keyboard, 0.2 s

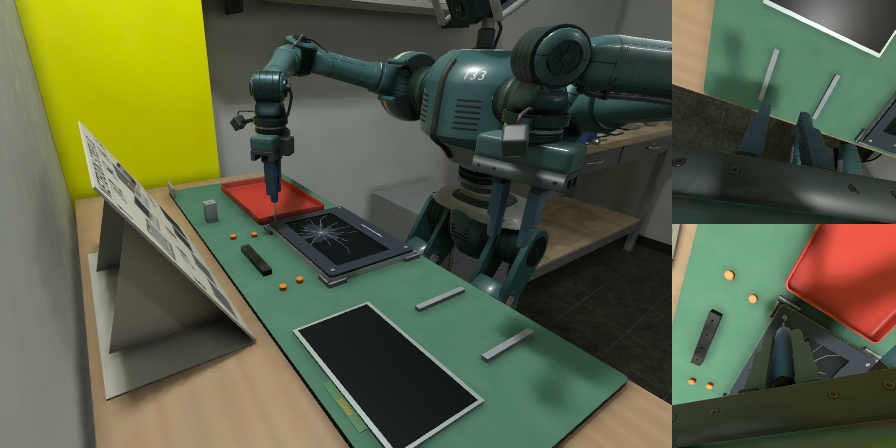R -131 279 803, 0 100 0, 23 0 97, 17. L 229 212 454, 0 100 0, -65 0 76, 30. Base. Camera 392, 1 41 91, 100 -2 0

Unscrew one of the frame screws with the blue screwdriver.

R> e22 x17
